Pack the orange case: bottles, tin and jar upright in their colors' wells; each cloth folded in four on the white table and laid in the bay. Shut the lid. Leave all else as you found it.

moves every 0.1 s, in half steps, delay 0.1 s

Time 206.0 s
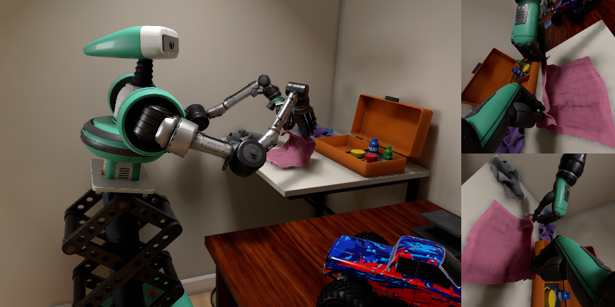C517 R574590610536593505502494600000t514543624i522550626m504547626r487547622l473549610e517588526 L563596645514599505423507564000t514458625i522447627m504453624r487453622l473451609e466588658

Rt501506498i499494498m501498499 L504498502
hold
hold
hold
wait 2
R496502498 L496502498
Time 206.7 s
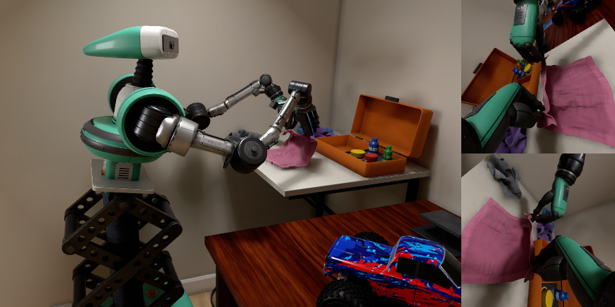C517 R575590611536593505502494600000t514543624i522550626m504547626r487547622l473549610e517587527 L564595645514599505423507564000t514458625i522447627m504453624r487453622l473451609e467587658

R491506497 L492504495
R484510494 L488506496499500503500
R478512493 L482508495
R472518490 L478514493
R468522488 L476516492499500503500
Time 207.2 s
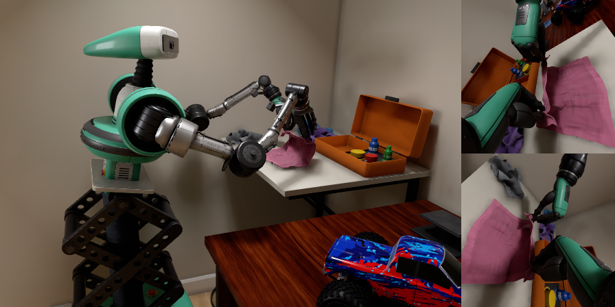C517 R572592609537593505502494600000t514543624i522550626m504547626r487547622l473549610e516592523 L561597644513599505423507564000t514458625i522447627m504453624r487453622l473451609e464591659

R465526487 L475518490498500504500
R467528486 L473518489498500504500
R468528488499498503500 L472522490
R469528489498496508500 L473522491499502503500
R469530489499494510500 L475522490498504504500
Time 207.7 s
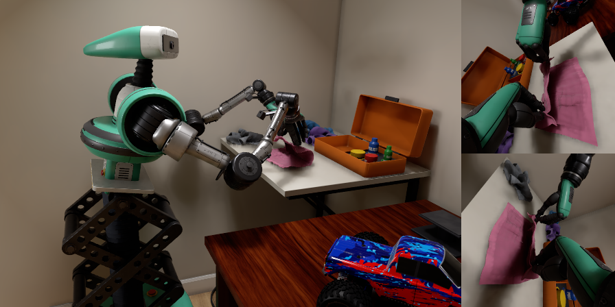C517 R563599606535593505501494600000t514543624i522550626m504547626r487547622l473549610e512599517 L554603641510599504423506564000t514459625i522447627m504453624r487453622l473451609e459597660

R471532488498494508500 L475524490
R472532487498494508500 L473526491499502503500
R472530490499494510500 L474524493499502503500
R472532490498494511500 L476524492499504503500
R473532489497494514500 L476524492501506504500
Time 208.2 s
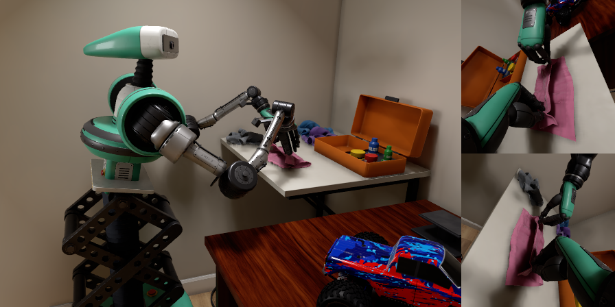C517 R555608603527596506496495600000t514543624i522550626m504547626r487547622l473549610e509604513 L547609639508600502425505566000t514458625i522447627m504453624r487453622l473451609e454603661

R479528490498496511500 L478520493
R483522492499498510500 L482514495499504503500
R487514494500498507500 L489510498
R491508497 L494506499498502501500
L497504499
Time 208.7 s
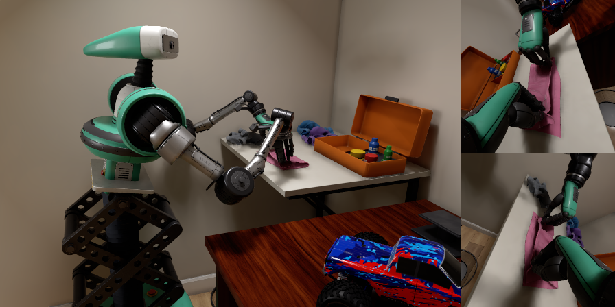C517 R550614601518598506494495600000t514543624i522550626m504547626r487547622l473549610e507606511 L542614638506600502427503568000t514458625i522447627m504453624r487453622l473451609e451606662

R500500500498500501500
hold
hold
R499502498501498504500 L497502502501504502500
R499504496500496507500t501501499i499500499m499503499r500506501l498505500 L494506502499508503500t502492496i499506497m500497500r500495501l498495501
